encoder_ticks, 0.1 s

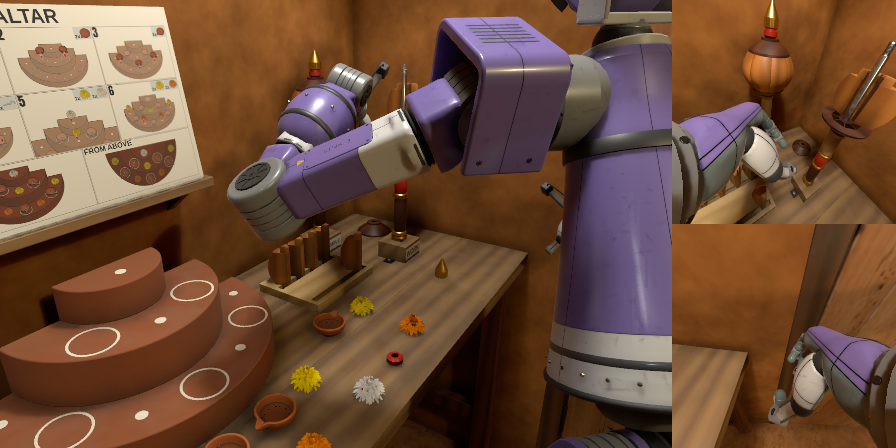R joints 63 50 -80 125 4 -94 140, 435 -183 69, 34 22 -91, 54 -84 0, 30, tips 16 16 107, 16 78 108, 6 43 74, -10 40 66. L joints 42 62 -4 129 53 -72 84, 504 253 321, 32 -57 -76, -86 -51 2, 16, tips 15 -25 124, 15 -68 126, 7 -44 75, -10 -41 66. Torso joints 441. Base. Camera -549 451 562, 92 -11 -37, -12 -99 -2
2764,2618,1142,3468,2096,979,3643,30,16,16,107,16,78,108,6,43,74,-10,40,66,2529,2756,2003,3515,2647,1232,3002,16,15,-25,124,15,-68,126,7,-44,75,-10,-41,66,441,0,0,2048

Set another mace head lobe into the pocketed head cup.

2765,2617,1142,3468,2096,978,3643,30,16,16,107,16,78,108,6,43,74,-10,40,66,2347,2731,2071,3563,2506,1260,3074,16,15,-25,124,15,-68,126,7,-44,75,-10,-41,65,440,0,0,2048
